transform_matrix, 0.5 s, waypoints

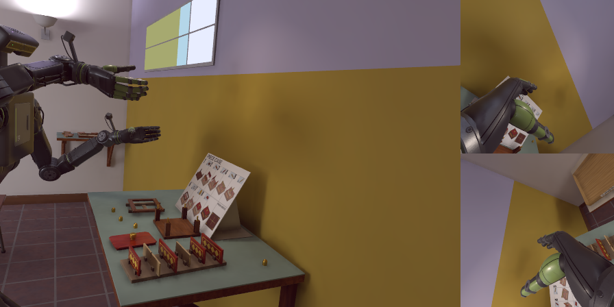R 485 -262 575, 94 29 16, 33 -84 -43, 96, tips 15 -12 123, 21 106 124, 4 106 125, -13 107 122, -28 104 102. L 525 214 361, 45 -87 18, -87 -48 -13, 96, tips 15 12 123, 21 -106 124, 4 -106 125, -13 -107 122, -28 -104 102. Base. Camera 509 -1366 535, 25 96 -15, 97 -23 10
right matrix: -0.014 0.331 0.944 0.485 -0.456 -0.842 0.288 -0.262 0.890 -0.426 0.163 0.575; gripper: 0.096; thumb: 0.015 -0.012 0.123; index: 0.021 0.106 0.124; middle: 0.004 0.106 0.125; ring: -0.013 0.107 0.122; little: -0.028 0.104 0.102
left matrix: -0.202 -0.868 0.453 0.525 0.092 -0.477 -0.874 0.214 0.975 -0.134 0.176 0.361; gripper: 0.096; thumb: 0.015 0.012 0.123; index: 0.021 -0.106 0.124; middle: 0.004 -0.106 0.125; ring: -0.013 -0.107 0.122; little: -0.028 -0.104 0.102
base: 0.000 0.000 0.000

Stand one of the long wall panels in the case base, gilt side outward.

right matrix: -0.013 0.330 0.944 0.488 -0.460 -0.840 0.287 -0.268 0.888 -0.430 0.163 0.573
left matrix: -0.200 -0.869 0.453 0.527 0.089 -0.477 -0.875 0.209 0.976 -0.135 0.173 0.361
base: 0.028 -0.093 -0.110
